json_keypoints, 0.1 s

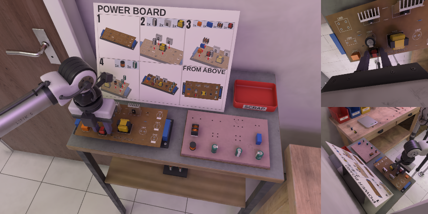R 614 277 51, 0 0 -100, 32 -95 0, 30. Camera 376 -95 675, 49 33 -80, 49 -87 -6
{"arm": {"points": [614.4, 277.1, 170.7, 606.4, 300.9, 50.7, 622.4, 253.3, 50.7]}}

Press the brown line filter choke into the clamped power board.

{"arm": {"points": [615.9, 273.9, 194.7, 608.0, 297.7, 74.7, 624.0, 250.1, 74.7]}}
